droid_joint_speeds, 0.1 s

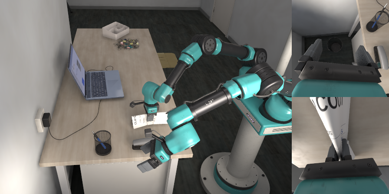R joints -23 72 66 -24 53 35, 745 50 36, 0 0 -100, 7 -100 0, 13. L joints 16 50 58 18 23 123, 860 491 210, 76 -14 -64, -27 -95 -12, 94. Camera 1002 1141 965, -17 -80 -57, -98 17 4

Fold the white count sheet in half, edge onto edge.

[-0.01, -0.03, 0.00, 0.01, 0.04, -0.01, 0.93, 0.00, 0.00, 0.00, 0.00, 0.00, 0.00, 0.00]
